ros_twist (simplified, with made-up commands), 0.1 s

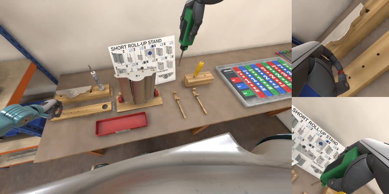R 472 -256 428, 0 0 -100, 100 -4 0, 36, tips 15 20 124, 23 71 125, 6 71 125. L 501 402 46, 1 0 -100, -100 4 -1, 1, tips 17 -35 107, 19 -57 108, 6 -45 62. Base. Camera 119 -17 622, 53 -13 -84, -24 -97 0

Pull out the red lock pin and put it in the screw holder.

right_twist: {linear: {x: 0.000, y: 0.000, z: 0.000}, angular: {x: 0.00, y: 0.00, z: 0.00}}
right_gripper: {position: 0.021}
right_thumb: {thumb_x: 0.000, thumb_y: 0.000, thumb_z: 0.000}
right_index: {index_x: 0.000, index_y: 0.000, index_z: 0.000}
right_middle: {middle_x: 0.000, middle_y: 0.000, middle_z: 0.000}
left_twist: {linear: {x: 0.000, y: 0.000, z: 0.000}, angular: {x: 0.00, y: 0.00, z: 0.00}}
left_gripper: {position: 0.000}
left_thumb: {thumb_x: 0.000, thumb_y: 0.000, thumb_z: 0.000}
left_index: {index_x: 0.000, index_y: 0.000, index_z: 0.000}
left_middle: {middle_x: 0.000, middle_y: 0.000, middle_z: 0.000}
cmd_vel: {linear: {x: 0.000, y: 0.000}, angular: {z: 0.00}}
